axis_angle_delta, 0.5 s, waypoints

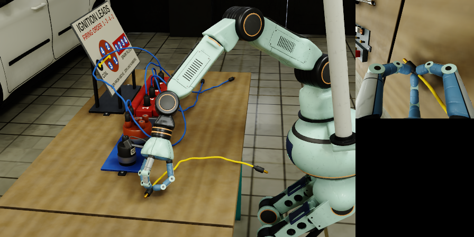R 453 530 21, 12 56 -82, -17 -80 -57, 11, tips 0 -16 131, 11 5 132, -11 5 132. Base. Camera 155 1640 770, 17 -89 -42, -98 -17 -3

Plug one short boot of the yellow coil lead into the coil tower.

position: 0.6 -1.6 4.9; rotation: -0.55 0.04 0.83 20.5; gripper: 0.0; thumb: 0.0 0.2 -0.1; index: -0.9 -0.3 -0.6; middle: 0.9 -0.2 -0.6
base: 0.0 0.0 0.0
